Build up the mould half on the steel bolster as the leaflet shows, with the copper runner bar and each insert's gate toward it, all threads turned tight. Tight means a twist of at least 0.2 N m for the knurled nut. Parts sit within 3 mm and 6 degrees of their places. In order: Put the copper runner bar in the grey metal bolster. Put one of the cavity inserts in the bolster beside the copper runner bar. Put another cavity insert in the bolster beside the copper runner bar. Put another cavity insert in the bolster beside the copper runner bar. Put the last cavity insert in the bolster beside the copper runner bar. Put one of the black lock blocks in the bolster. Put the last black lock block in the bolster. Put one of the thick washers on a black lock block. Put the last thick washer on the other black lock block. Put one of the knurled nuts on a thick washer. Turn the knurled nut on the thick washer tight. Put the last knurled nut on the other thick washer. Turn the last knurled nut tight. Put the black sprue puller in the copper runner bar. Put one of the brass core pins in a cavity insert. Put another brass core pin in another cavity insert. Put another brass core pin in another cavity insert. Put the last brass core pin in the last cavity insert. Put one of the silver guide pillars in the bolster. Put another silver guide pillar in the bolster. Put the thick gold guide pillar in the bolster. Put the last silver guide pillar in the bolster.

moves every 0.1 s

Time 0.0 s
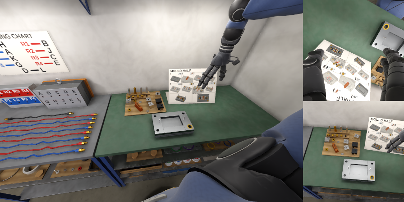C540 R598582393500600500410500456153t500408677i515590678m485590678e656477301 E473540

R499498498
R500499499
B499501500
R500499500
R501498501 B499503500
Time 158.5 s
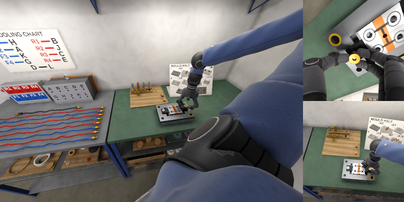C541 R567637391500600501417500556014t500480658i515517660m485516660e643492338 E456540

R499498498500548500500
R499498498500548500500t500515492i500486492
R499498498500548500500t500508496i500493496m500494497
R499498498500548500500t500499500i500499500m500499500
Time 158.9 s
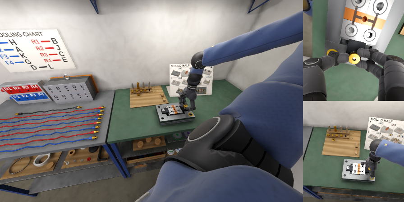C541 R567637391500600500473500596015t500479658i515517660m485516660e644494338 E456540

R499498498500543500500t500498500i500501500m500501500
R499498499500526500500t500497500i500502500m500503500
R499499499500509500500t500497499i500504499m500504499
hold
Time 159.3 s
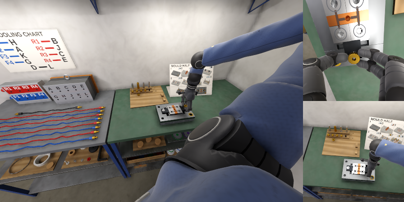C541 R567637391500600500505500600021t500476658i515520660m485519660e645495339 E456540

Ri500503500
R500498498500495500500t500501500m500502500
R500498498500479500500m500502501
R500498499500462500500t500501501
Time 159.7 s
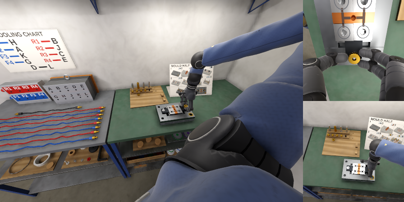C541 R567637391500600500484500599024t500476658i515522660m485522660e645495339 E456540

R500498499500453500500
R501499499500452500500e495492500
R501499499500452500500
R500498499500453500500
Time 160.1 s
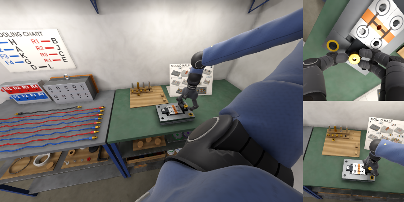C541 R567637391500600500424500565024t500476658i515522660m485522660e643492339 E456540

R500498499500453500500
R500498499500452500500
R500498499500452501500
R500498499500452501500
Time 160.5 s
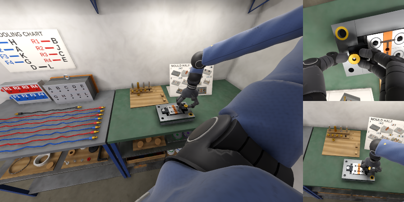C541 R567637391500600500400500501024t500476658i515522660m485522660e641490339 E456540

R500499499500452500500
R499499500500451500500
R499499500500450500500
R500498499500450500500
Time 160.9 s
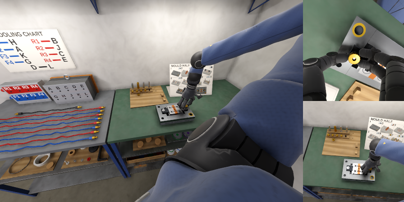C541 R567637391500600499419500441024t500476658i515522660m485522660e640488340 E456540

R500498498501450500500
R500498498500450500500
R499498499500450500500e494494503
R499499500500451501500
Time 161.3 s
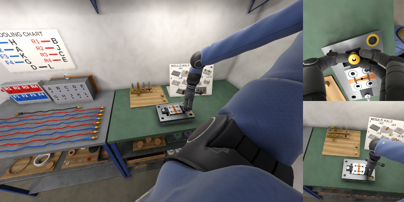C541 R567637391501600500489500401024t500476659i515522660m485522660e637485340 E456540

R499499499500451501500
R499499498500451500500
R499498498500450500500
R499498498500450500500
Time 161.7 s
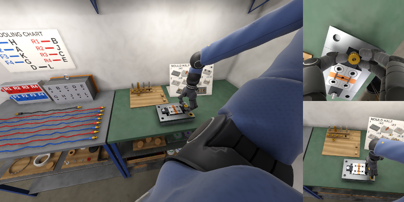C541 R567637391501600499550499414024t500476659i515522660m485522660e635483341 E456540

R500498498500451500500
R500498498500450500500e494493501
R500498498500450501500
R499499498500451501500
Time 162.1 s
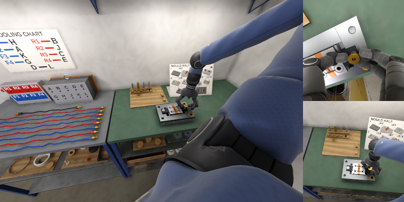C541 R567637391501600500598499478024t500476659i515522660m485522660e633479341 E456540

R500499498500451500500
R500498498500450500500
R500498498500450501500t500504500i500497500m500497500
R500498498500450501500t500505500i500495500m500495500e494494501
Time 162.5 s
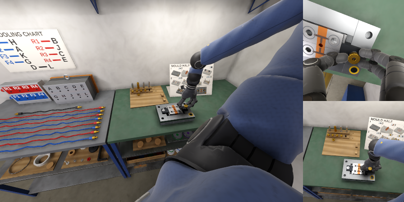C541 R567637391501600500587499549022t500477659i515521660m485521660e631477341 E456540

R501499498500451500500t500501500m500495500
R501499498500461500500t500499500i500495500m500495500
R501499499500480500500t500503498i500498499m500498499
R500498499t500510494i500493496m500494496
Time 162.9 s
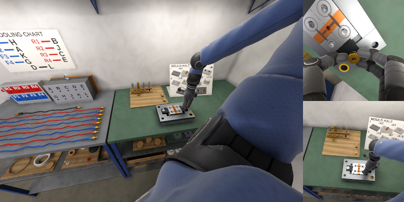C541 R567637391501600500557499582018t500477659i515518660m485517660e628475341 E456540

Rt500517490i500489493m500490494
Rt500518490i500487493m500489494
R500498499500511500500t500518491i500486494m500488495
R500497499500531500500
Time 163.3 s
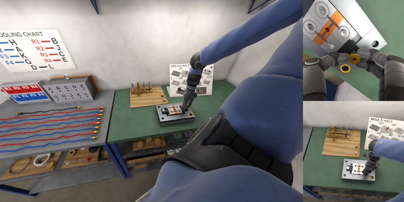C541 R567637390501600500566499575014t500480658i515517659m485516659e629475341 E456540

R500497500501545500500
R500498500501550500500i500486493m500488494
R500498500500551500500
R500498500500551500500
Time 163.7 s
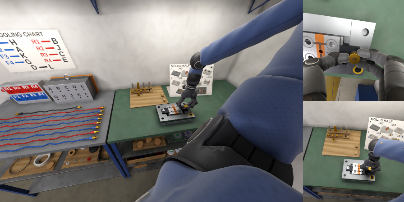C541 R567637391501600500599499513014t500480658i515517660m485516659e631478341 E456540

R501498500500551500500
R501498500500551500500
R501498500500550500500e504506500
R501498500500550500500
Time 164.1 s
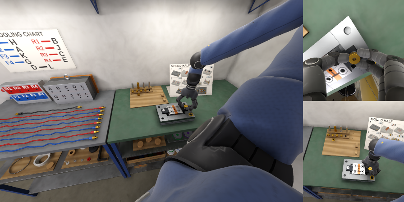C541 R567637391501600500582499443014t500480658i515517660m485516659e634481341 E456540

R501498499500551500500
R502498499500551500500
R502498499500550499500
R502498499500550499500
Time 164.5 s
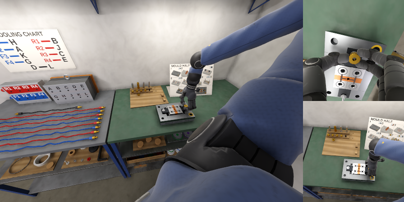C541 R567637391501600499532499405014t500480658i515517660m485516659e636483341 E456540

R501498498501550500500
R501498498501550500500
R502498498500550500500
R501498498500551500500
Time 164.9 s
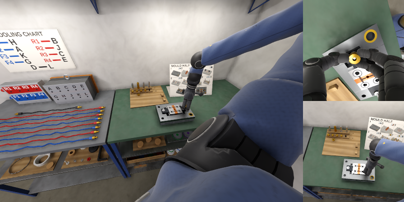C541 R567637391500600500452500412014t500480658i515517660m485516659e638486340 E456540

R501498497500551500500
R501498497500550500500
R501498497500550500500
R500498497500550500500
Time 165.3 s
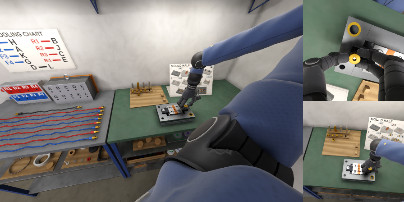C541 R567637391500600500405500468014t500480658i515517660m485516659e641489339 E456540

R500498497500549500500
R500498497500548500500
R499498497500548499500
R499498497500548499500
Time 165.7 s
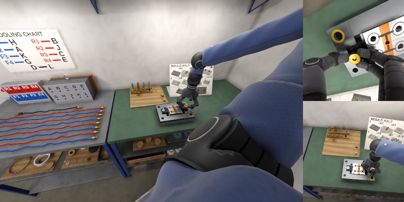C541 R567637391501600500407500537014t500480658i515517660m485516659e642491339 E456540

R499498498500547500500e502504501
R499498498500548500500
R499498498501548500500
R499498498501548500500t500509495i500492496m500493497
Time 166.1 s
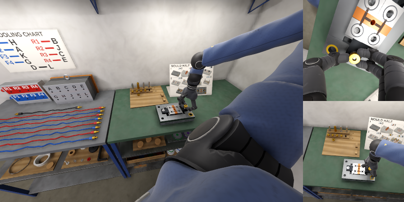C541 R567637391500600501454500589014t500480658i515517660m485516659e643493339 E456540

R499498499500547500500t500501500i500499500m500499500
R499498499500545500500t500499500i500501500m500501500
R499498499500530500500t500498500i500502500m500502500
R499499499500512500500t500497499i500504499m500504499
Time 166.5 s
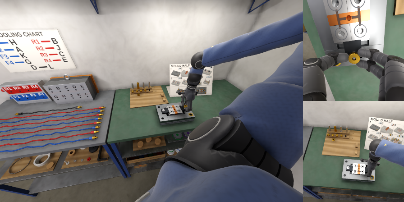C541 R567637391500600500505500600019t500477659i515519660m485518660e645495339 E456540

hold
Rt500498499i500503500
R500498498500498500500i500501500
R500498498500483500500t500501500m500502500
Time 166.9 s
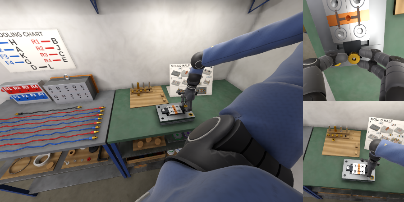C541 R567637391500600500501500600024t500475658i515522660m485521659e645495339 E456540

R500498499500464500500m500502501
R500499499500454500500
R501499499500452500500
R501499499500452500500
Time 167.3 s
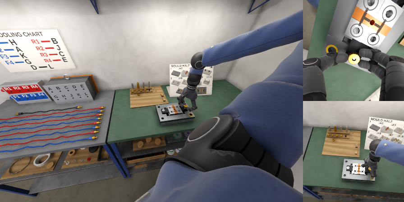C541 R567638391500600500447500585024t500476658i515522660m485522660e644494339 E456540

R501498499500452500500
R500498499500453500500
R500498499500453500500
R500498499500452500500
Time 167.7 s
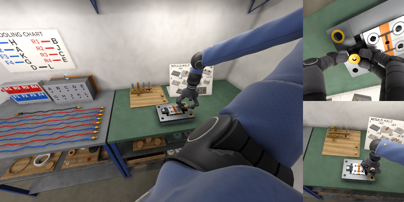C541 R567637391500600500402500522024t500476658i515522660m485522660e642491339 E456540

R500498499500452500500
R499499499500452500500
R499499499500451501500e495494501
R499499499500450501500
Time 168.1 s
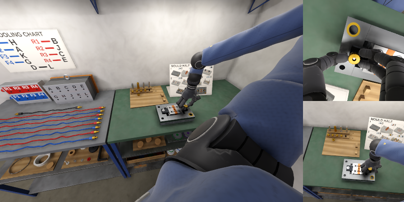C541 R567638391500600500408500460024t500476658i515522660m485522660e640489339 E456540

R500498499500450500500
R500498499500451500500
R499498499500451500500
R499499499500450500500
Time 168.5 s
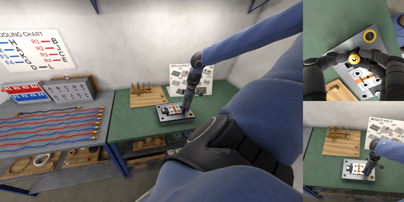C541 R567637391501600499467500406024t500476658i515522660m485522660e638486340 E456540

R499498499500450500500
R499498499500451500500
R499498498500451500500
R499499498500450501500
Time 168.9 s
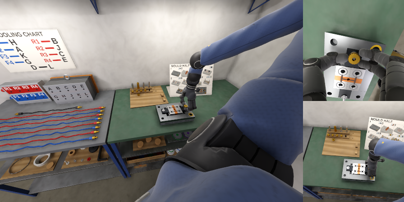C541 R567637391501600499539499408024t500476658i515522660m485522660e636484341 E456540

R500499498500450501500e494493500
R500498498500450500500
R500498498500450500500
R499498498500451501500
